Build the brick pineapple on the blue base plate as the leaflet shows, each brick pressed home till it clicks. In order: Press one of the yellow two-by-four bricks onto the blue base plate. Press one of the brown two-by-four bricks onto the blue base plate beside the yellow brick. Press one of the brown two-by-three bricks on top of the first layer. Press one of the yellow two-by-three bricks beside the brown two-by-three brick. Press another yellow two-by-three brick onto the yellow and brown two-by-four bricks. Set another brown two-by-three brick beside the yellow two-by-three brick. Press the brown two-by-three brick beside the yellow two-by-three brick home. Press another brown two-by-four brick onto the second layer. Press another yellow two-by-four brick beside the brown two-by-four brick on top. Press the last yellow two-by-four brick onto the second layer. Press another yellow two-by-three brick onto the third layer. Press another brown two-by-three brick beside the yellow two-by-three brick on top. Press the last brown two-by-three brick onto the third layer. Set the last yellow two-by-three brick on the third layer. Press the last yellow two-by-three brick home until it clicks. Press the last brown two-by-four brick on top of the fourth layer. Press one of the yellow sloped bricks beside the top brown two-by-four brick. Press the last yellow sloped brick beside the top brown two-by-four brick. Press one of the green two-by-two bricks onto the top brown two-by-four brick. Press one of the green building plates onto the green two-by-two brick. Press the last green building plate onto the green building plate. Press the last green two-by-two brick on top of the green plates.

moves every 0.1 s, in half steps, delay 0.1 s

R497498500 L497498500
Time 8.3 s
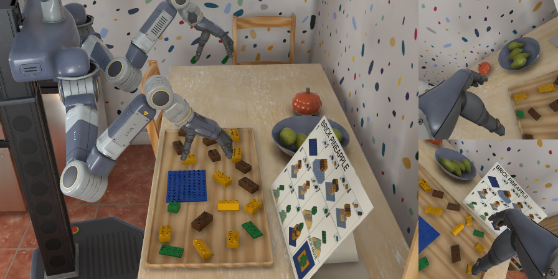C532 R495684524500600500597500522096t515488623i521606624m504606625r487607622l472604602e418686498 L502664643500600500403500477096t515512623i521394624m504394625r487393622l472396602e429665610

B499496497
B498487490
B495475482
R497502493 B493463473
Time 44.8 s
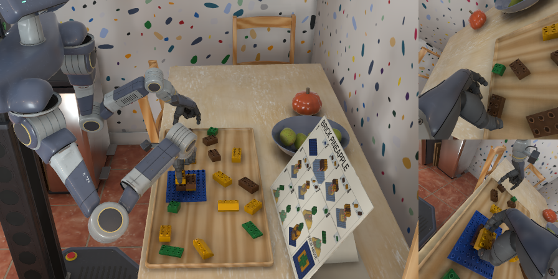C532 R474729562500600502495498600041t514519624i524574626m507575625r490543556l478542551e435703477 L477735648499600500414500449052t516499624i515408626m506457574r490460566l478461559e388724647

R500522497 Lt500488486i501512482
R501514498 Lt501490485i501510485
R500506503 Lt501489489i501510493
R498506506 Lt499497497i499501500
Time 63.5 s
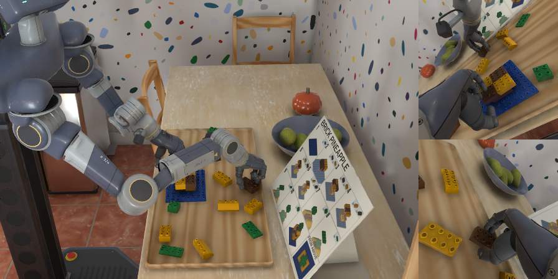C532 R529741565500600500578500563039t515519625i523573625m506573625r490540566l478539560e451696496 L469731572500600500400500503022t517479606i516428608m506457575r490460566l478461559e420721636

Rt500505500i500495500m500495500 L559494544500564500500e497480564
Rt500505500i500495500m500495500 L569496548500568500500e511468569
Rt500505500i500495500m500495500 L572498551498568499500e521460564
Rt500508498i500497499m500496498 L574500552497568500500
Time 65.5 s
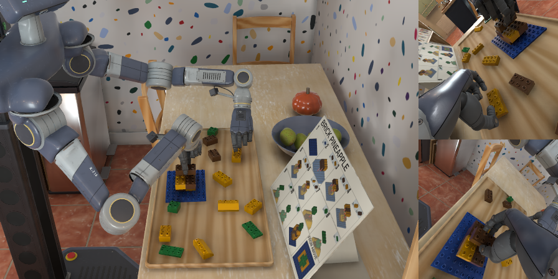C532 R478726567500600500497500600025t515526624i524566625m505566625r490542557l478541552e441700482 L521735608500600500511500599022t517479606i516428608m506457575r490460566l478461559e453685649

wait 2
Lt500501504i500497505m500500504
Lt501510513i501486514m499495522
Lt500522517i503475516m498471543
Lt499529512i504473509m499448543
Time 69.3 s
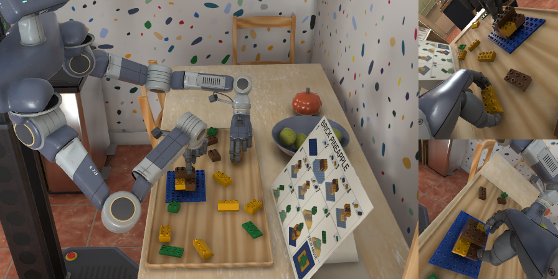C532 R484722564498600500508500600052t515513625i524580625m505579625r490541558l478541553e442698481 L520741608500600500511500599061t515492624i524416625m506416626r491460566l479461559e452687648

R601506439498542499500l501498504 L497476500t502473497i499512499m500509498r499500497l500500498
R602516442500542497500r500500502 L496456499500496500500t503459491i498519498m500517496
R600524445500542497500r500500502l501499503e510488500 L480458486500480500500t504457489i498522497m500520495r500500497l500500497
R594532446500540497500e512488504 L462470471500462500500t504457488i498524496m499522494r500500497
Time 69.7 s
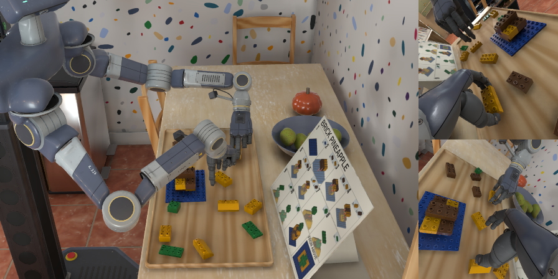C532 R509724550498600500542500591066t515506625i524587625m506587625r490541564l478539558e444695479 L520735608500600501508499600057t515489624i524417625m506417625r490460564l479460557e450688652

R583536451500536497500r500500501e510494510 L446476462500450500500l501499498
R570538459500532497500l500500501 L439474455500444500500r500500497l501499498
R553534469498524496500 L432474447499438502500l500499498
R537528479500512497500 L428474442499436502500r500499497l500500498e446542514
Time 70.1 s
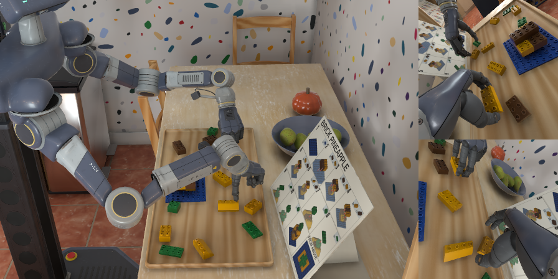C532 R525731541499600500562500578066t515506625i524587625m506587625r490541566l479539559e445694481 L510730601500600501475499597057t515489624i524417625m506417625r490460561l479460555e439697658

R520516489500506497500 L428474442500434500500
L427476444500434500500r500499497l500499498
R497500500 L430480446497434500500
L437482451499434502500
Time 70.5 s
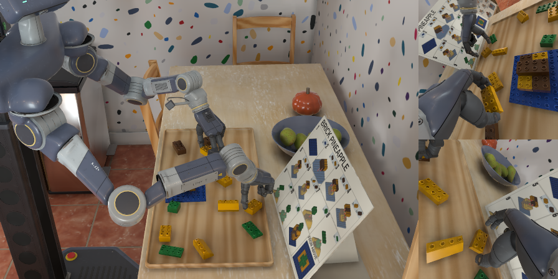C532 R531735538500600500567500574066t515506625i524587625m506587625r490541566l478539560e446694482 L493725587500600501428499569057t515489624i524417625m506417625r490459557l478459552e428708657

R497500500 L443486455500434500500t503458488r500499499l500500499
L450490460500434500500
L460496470500438500500
L472500478502444501500e531502449
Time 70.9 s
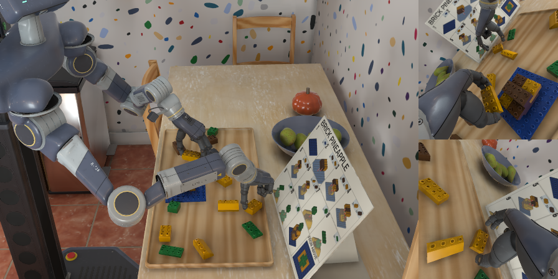C532 R530735538500600500567500574066t515506625i524587625m506587625r490541566l478539560e446694482 L481722578500600499404500526057t515489624i524417625m506417625r490458556l478459551e431712646

L482504485502456501500e526498460
L487504491500472500500e514500473
L492504497500486500500
hold
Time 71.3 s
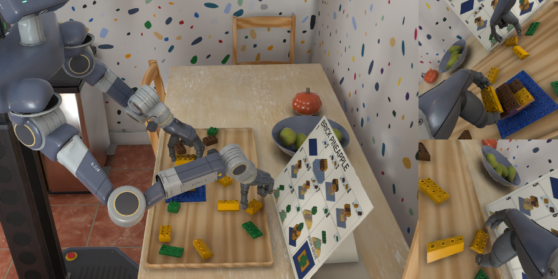C532 R530735538500600500567500574066t515506625i524587625m506587625r490541566l478539560e446694482 L478723575500600500400500499057t515489624i524417625m506417625r490458556l478459551e434712640

hold
hold
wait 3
R498498503
hold
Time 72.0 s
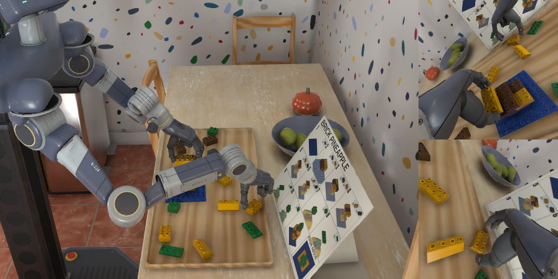C532 R530735538500600500567500574066t515506625i524587625m506587625r490541566l478539560e446694482 L478723575500600500400500497057t515489624i524417625m506417625r490458556l478459551e435712640

hold
L497498500500498500500
hold
L497504500497500500500
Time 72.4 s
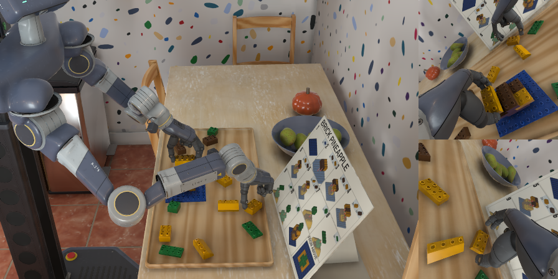C532 R530735538500600500567500574066t515506625i524587625m506587625r490541566l478539560e446694482 L478723575500600500400500496057t515489624i524417625m506417625r490458556l478459551e435712639

L497510500494500501500
L496518502
L496524499
L496522499
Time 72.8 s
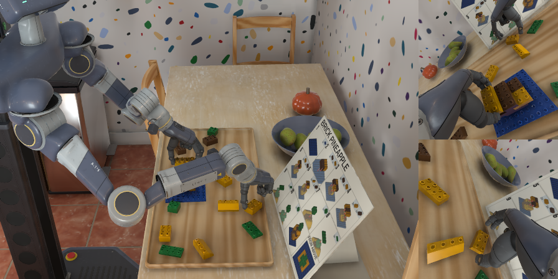C532 R530735538500600500567500574066t515506625i524587625m506587625r490541566l478539560e446694482 L477726575499600497400499496057t515489624i524417625m506417625r490458556l478459551e432714640

L498514499
L502508501
L504506501
L502514501
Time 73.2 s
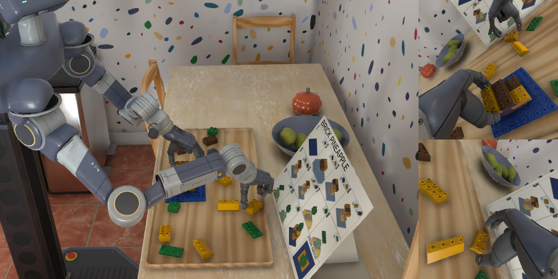C532 R530735538500600500567500574066t515506625i524587625m506587625r490541566l478539560e446694482 L478729575499600497400499496057t515489624i524417625m505417625r490458556l478459551e429715641

L497528500t502457488m500520495r499499500
L494530501
R500500500 Lt504456488i498522496
L497512500
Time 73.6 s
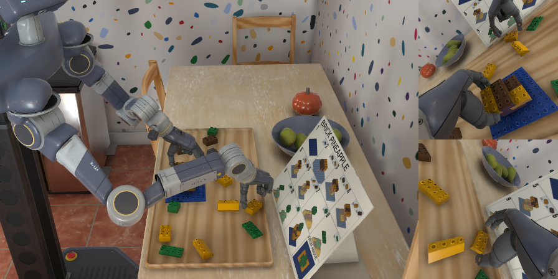C532 R530735538500600500567500574066t515506625i524587625m506587625r490541566l478539560e446694482 L478730575501600497400500496057t515490624i523418625m506418625r490457556l478459551e427716641

L496502499e509496501
L496500499
hold
hold
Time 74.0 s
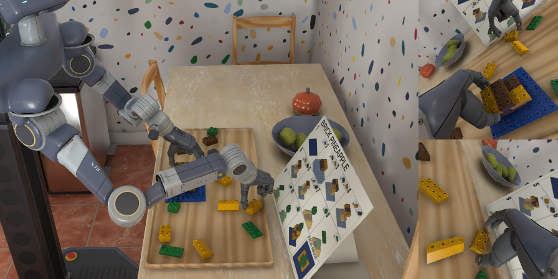C532 R530735538500600500567500574066t515506625i524587625m506587625r490541566l478539560e446694482 L478730575499600497400499496057t515490624i523418625m506418625r490457556l478459551e429716641

hold
L497500500t503463492i499519497m500518496
Lt501484499i500508500m500508499
Lt500501500i500499500m500499500
L497496500t500502500i500498500m500498500
L497478500t500502500i500497500m500497500
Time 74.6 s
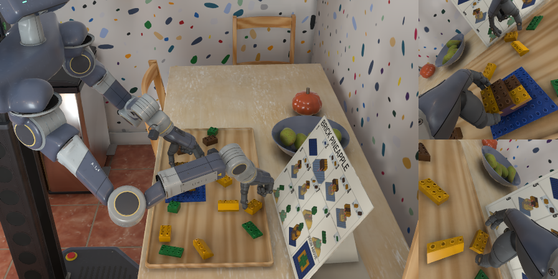C532 R530735538500600500567500574066t515506625i524587625m506587625r490541566l478539560e446694482 L478730575499600498400499496061t515492624i524416625m506416625r490457556l478459551e429715641

L500458500500502500500t500503500i500497500m500497500
L517456500501518498500t500510499i500491500m500491500r500502503l500501503
L537466499501538498500t500511499i500488500m500488500r501503504
L556478500501554498500t500507500i500493500m500493500r501503504l501502506e520470538
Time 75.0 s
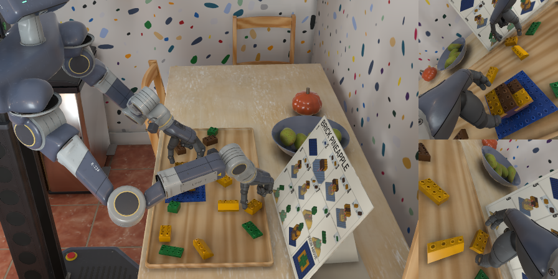C532 R530735538500600500567500574066t515506625i524587625m506587625r490541566l478539560e446694482 L479723574499600498400500502070t515496624i524411625m506411625r490458557l478459552e433713641

L570490501501564498500r500501505e517466541
L576510500500566500500t500499501r500500504l500500503e515470535
L576528500498566499500r500499503l500500502e514474525
L569544499500562497500r500500502
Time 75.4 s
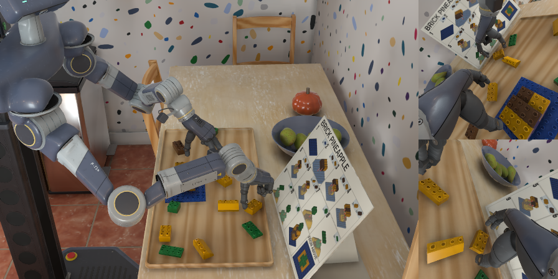C532 R530735538500600500567500574066t515506625i524587625m506587625r490541566l478539560e446694482 L493722574499600500411499545084t515503624i524404625m506404625r490460563l478461557e438706648

L560552501500552497500r500500502l501500501
L542550500498534499500m501500500l501500501
L526540501498518499500
L510522500
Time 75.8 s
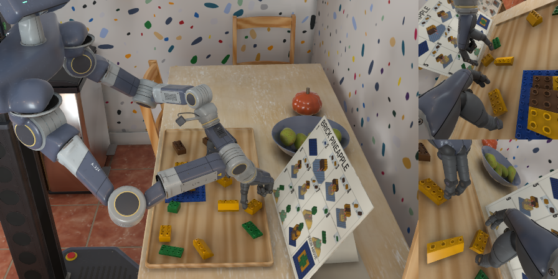C532 R530735538500600500567500574066t515506625i524587625m506587625r490541566l478539560e446694482 L507732574499600500434499575083t515502625i524404625m506404625r490460565l479461559e441702649

L500506500500502497500
hold
hold
L497524500t500496500i500505500m500505500
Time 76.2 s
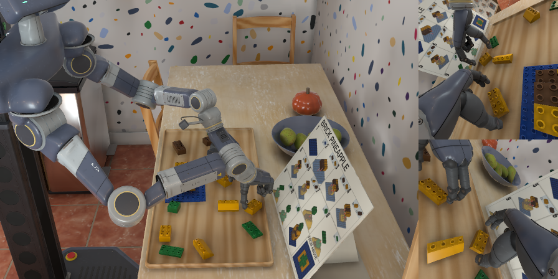C532 R530735538500600500567500574066t515506625i524587625m506587625r490541566l478539560e446694482 L508735574500600500437500578083t515502625i524404625m507404625r490460566l479461559e440703649

L497544500
L497534500i500505500m500505500
L499510502t500497500i500505500m500505500
Lt500497500i500505500m500505500
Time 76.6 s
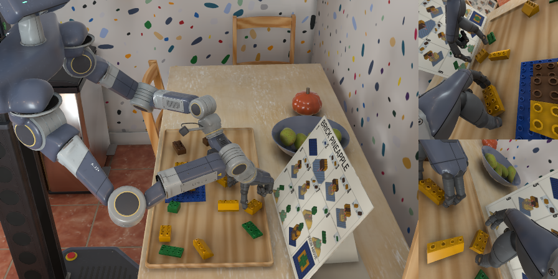C532 R530735538500600500567500574066t515506625i524587625m506587625r490541566l478539560e446694482 L508741574500600500437500577074t515499625i524409625m507409625r490460566l479461559e438705648

Lt500497500i500505500m500505500
Lt500497500i500505500m500505500
Lt500497500i500505500m500505500
Lt500497500i500505500m500505500
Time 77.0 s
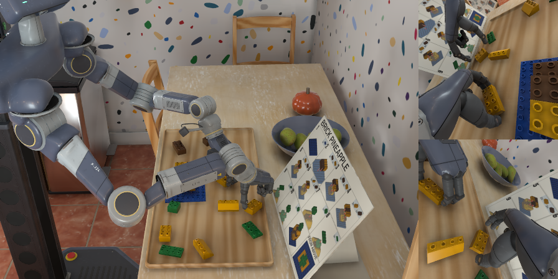C532 R530735538500600500567500574066t515506625i524587625m506587625r490541566l478539560e446694482 L508741574500600500437500577064t515495625i523416625m507415625r490460566l479461559e438705648

L497494500t500501500i500505500m500505500
L497476500t500493500i500503500m500503500
L496454499500496500500t501475498i499509499m499509498r500499498l500500498e517478507
L481438492500482500500t503459493i499516498m499515496r500500497
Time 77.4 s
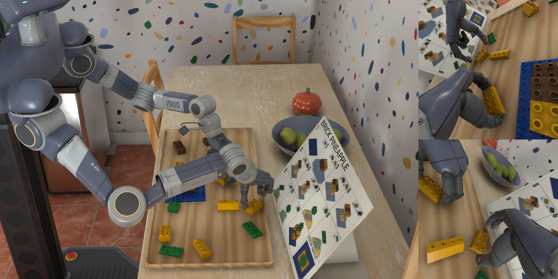C532 R530735538500600500567500574066t515506625i524587625m506587625r490541566l478539560e446694482 L508738574500600500436500577060t515495625i524420625m507420625r490460566l479461559e440703649

L464432485500464500500t503457491i498519497m499518495l501500497
L444438473502448501500t504457490i498523496m500522494r500500497
L431448466502438501500r500500497l501500498
L423466463500436500500i499523495r500500497l500500498
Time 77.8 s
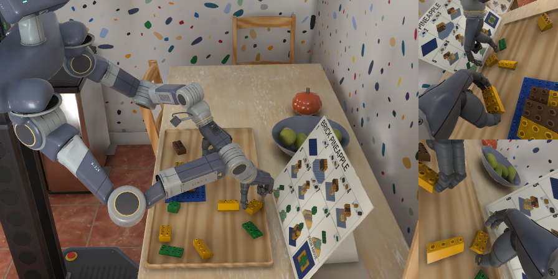C532 R530735538500600500567500574066t515506625i524587625m506587625r490541566l478539560e446694482 L501726571500600500420500560057t515492625i523420626m506419625r490460562l479461556e441703648

L423484463500436500500t503457489r500500497l500500498
L430498468500440500500
L439508472502446501500r499499497l500499498e513506440
L454512478502462501500
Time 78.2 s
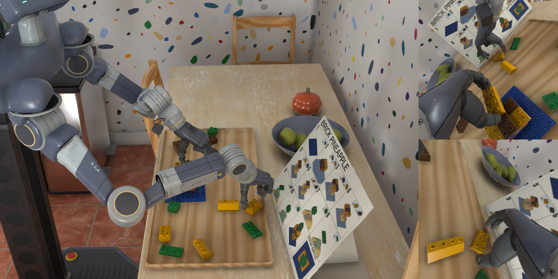C532 R530735538500600500567500574066t515506625i524587625m506587625r490541566l478539560e446694482 L485721563500600499401500516057t515492625i524420625m507420625r491460559l479461554e443706636

L469512485502478501500
L482508495502490501500r500499499l500499499
hold
hold
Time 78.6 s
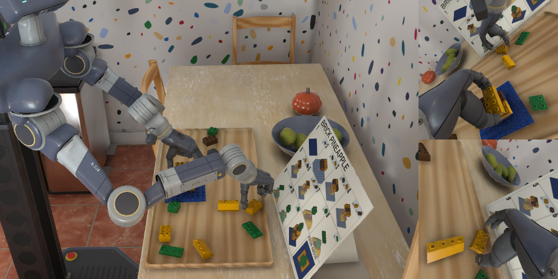C532 R530735538500600500567500574066t515506625i524587625m506587625r490541566l478539560e446694482 L478723560500600500400500496057t515492624i524420625m507420625r490459557l478459552e444707628

Lr500498499l500499499
L498500499
L500506500500498500500
L501512498501496498500
L502520501
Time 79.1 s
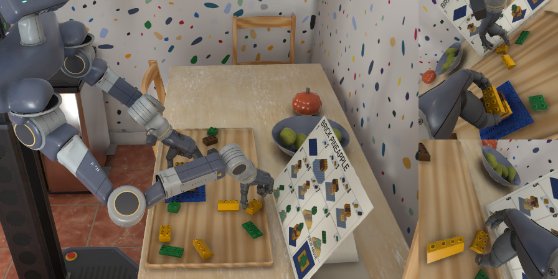C532 R530735538500600500567500574066t515506625i524587625m506587625r490541566l478539560e446694482 L478724560500600501400500495057t515492624i524420625m507420625r490457556l478458551e443707628

L500524503
L499520504
L498512503
L494506501t505457490
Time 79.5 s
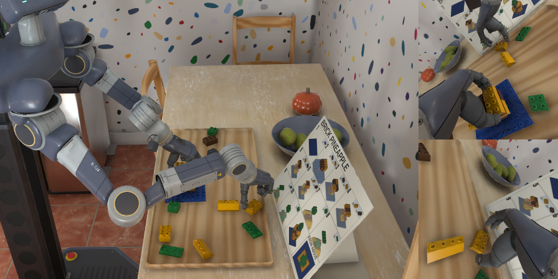C532 R530735538500600500567500574066t515506625i524587625m506587625r490541566l478539560e446694482 L479729560500600501400500494057t515492624i524420625m507420625r490457556l478458551e441709629

L493506500
L494518501
L497530500
L497530500t503457490
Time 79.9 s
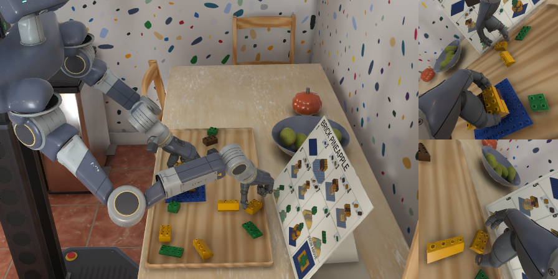C532 R530735538500600500567500574066t515506625i524587625m506587625r490541566l478539560e446694482 L479730560501600500400501494057t515492624i524421625m507420625r490457556l478458551e440710630

L497522500
L497512500
L496502499e508494499
L496502499502500501500
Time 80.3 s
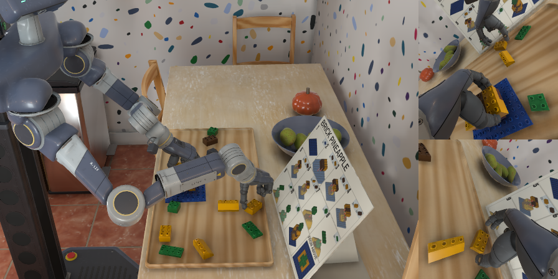C532 R530735538500600500567500574066t515506625i524587625m506587625r490541566l478539560e446694482 L479730560501600501400501494057t515493624i524421625m507421625r490457556l478458551e441710629

hold
hold
hold
R497502500t500503500i500496500m500496500
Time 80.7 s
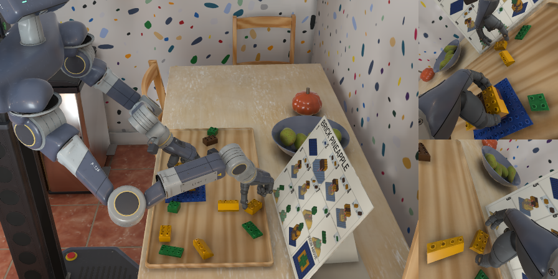C532 R530735538500600500567500574066t515506625i524587625m506587625r490541566l478539560e446694482 L479730560501600501400501494057t514493624i524421625m507420625r490457556l478458551e441709629

R496506502t500504500i500495500m500495500
R496520502t500504500i500495500m500495500
R499532502t500504500i500497500
R499524502 L497502500
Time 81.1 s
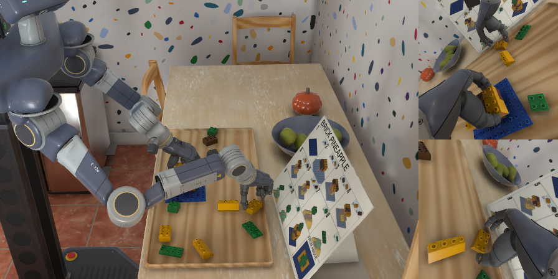C532 R530737538500600500567500574058t515509625i524583625m506583625r490541566l478539560e446695482 L479730560501600501400501494057t514493624i524421625m507420625r490457556l478458551e441709629

Rt501515499i499492500m500493499r500500498l501500498
Rt500503500i500498500m500498500r500499500l501500500
Rt500498500i500501500m501501500r500500501
R498500499t500494500i500503500l500500501
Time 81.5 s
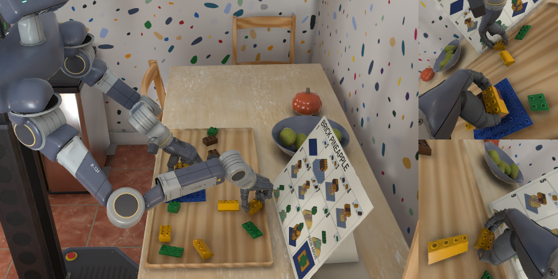C532 R530740538501600500567500574045t515518624i524578625m506578625r490540565l479539559e445696483 L479730560501600501400501494057t514493624i524421625m507420625r490457556l478458551e441709629

Rt500497500
Rt500505500i500495500m500497501 Lt503466494i498516497m499516496
R499500502i500495500m500496501 Lt501488500i499505500m500506499
R499502502i500495500m500496501 L497500500t500501500i500499500m500499500
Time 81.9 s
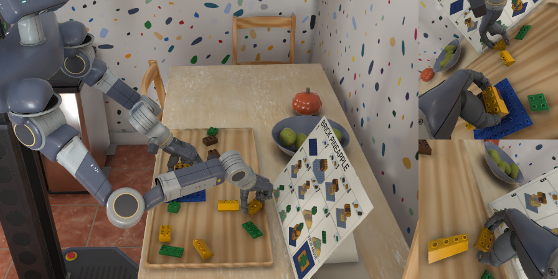C532 R530740538500600500567500574051t515514625i524580625m507579625r490540566l479539560e445696483 L479730560501600501400501494057t515493624i524421625m507420625r490457556l478458551e441709629

Rt500500499i500499500 Lt500502500i500498500m500498500
Rt501515497i499493499m499494498r500500499l500500499 L497496500t500503500i500497500m500497500
Rt502531492i499486497m499487496r500500497l500500497 L497478500t500503500i500496500m500496500
Rt504541486i498480495m499481493l501500497 L499458502500502500500t500507499i500489500m500488500r500502504l500502503
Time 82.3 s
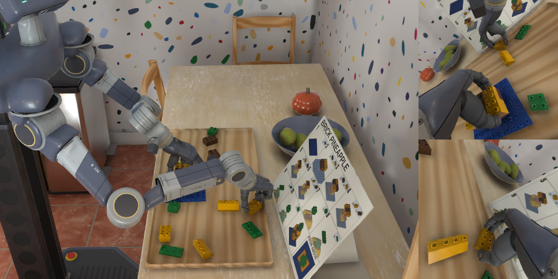C532 R530740538500600500567500574043t515517624i523575625m506575625r490540566l479539559e445696483 L479729560500600501400500494064t514496624i524417625m507417625r490457556l478458551e442709629

Rr500500497 L501460508500518500500t500505500m500490500r500501503l500501503
R499496502t504540486i498479495m499480493r500500497l501501497 L506474519500536500500t501502500m499494500r500502507l501502505
R499476502 L515482538499548502500r500500504l501501503
R495454504500496500500t503537488i498480495m500482494r500500497l500500498 L522488552499556502500t500498500r500500504e472496585
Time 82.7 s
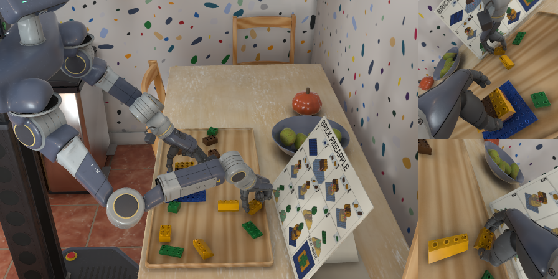C532 R530740538500600500567500574041t515519624i523575625m506575625r490540562l479539556e445696483 L479723562501600501400500508080t515502624i524407625m507407625r490459560l478460554e443707632

R480442511500484500500t502529492i499485497m500486496r500501497l500500498 L529496567500560500500t500499500r500500502l500500502e459496593
R462440522500470500500l500500498 L535504579500560500500r500500502e450498589
R436450538500466500500t503531491i499484496m499485495r500501497l500501498 L538512588499560502500r500500502l500500502e449494579
R417460552500466500500t503535489i498482496m499483495e494500488 L540520592499562502500l500500502
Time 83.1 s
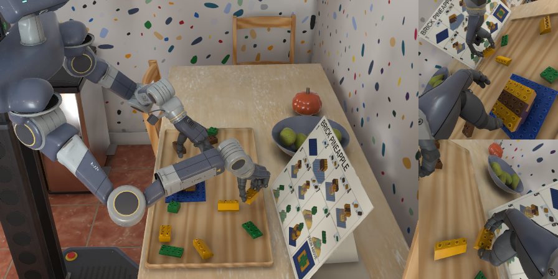C532 R526729540500600500558500582042t515518624i524575625m507575625r490541559l479540553e446693481 L486722575500600501413499550078t515500624i524407625m506407625r490459564l478460557e435707651

R406470556500468503500t504539487i498480495m499481494r500501498l500501499e491504491 L541528595500562500500r500501501
R404476557500472503500t504540486i498479495m499480494l500501499e491510496 L542532593498560499500
R403482559500474500500m499480493r499501499e492514501 L537536582497556500500
R403486559500474500500r499501499e494514505 L530534568498548499500
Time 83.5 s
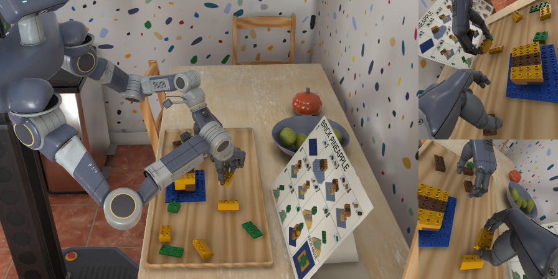C532 R505722554501600500535500594041t515519624i524575625m506575625r490542556l478541551e444695479 L497729598500600501448499586078t515500624i524407625m506407625r490460566l478460559e427702665

R403490559500472503500e498512510 L523528551501532498500
R403494559500470503500e500510514 L514522532500516500500
R409498553500470500500t504537488i498481496m500482494 L506510516
R421502547500470500500t503534490i498483496m500484495l500501500 L499502504
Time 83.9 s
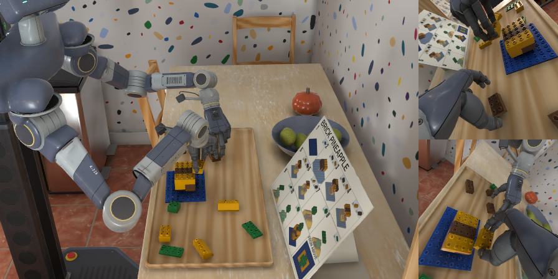C532 R484720567500600500514500599041t515519624i524575625m506575625r490543556l478541551e443698482 L502735608500600500467500594078t515500624i524407625m506407625r490460566l478460559e428700666

R443504533502474501500t502529492i498485497m500486496
R466506517500480503500
R484506508
R496502502500498500500
